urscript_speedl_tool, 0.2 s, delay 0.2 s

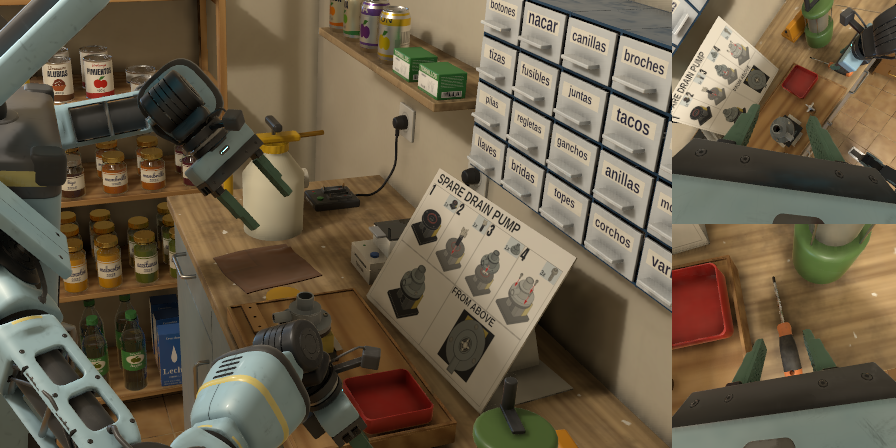R 69 798 975, 54 84 8, 32 -11 -94, 52. L -87 528 1207, 68 72 -11, -61 47 -64, 66. Base. Camera 877, 1 42 91, 100 -3 0

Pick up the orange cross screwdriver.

speedl(in_tool([0.000, 0.000, 0.000, 0.00, 0.00, 0.00]), a=5) # right
rq_move(134) # right
speedl(in_tool([0.001, 0.000, 0.001, 0.00, -0.01, 0.01]), a=5) # left
rq_move(102) # left
set_base([0.000, 0.000, 0.00])
